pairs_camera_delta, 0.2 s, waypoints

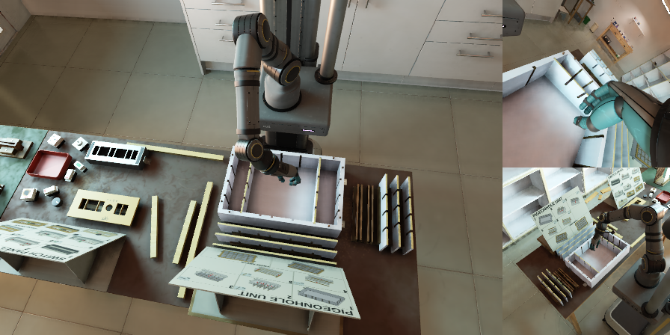R 116 41 1043, 8 48 87, 98 11 -15, 14, tips 13 26 105, 17 53 105, 4 53 105. Base. Camera 1079, -8 -47 -88

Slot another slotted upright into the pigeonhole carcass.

position x=+67 y=+14 z=-13 rotation rx=+0.0 ry=-0.1 rz=+0.1 grip=+1 thumb thumb_x=+0 thumb_y=+0 thumb_z=+0 index index_x=+0 index_y=+0 index_z=+0 middle middle_x=+0 middle_y=+0 middle_z=+0 | base forward=+0 left=+0 turn_left=+0.0
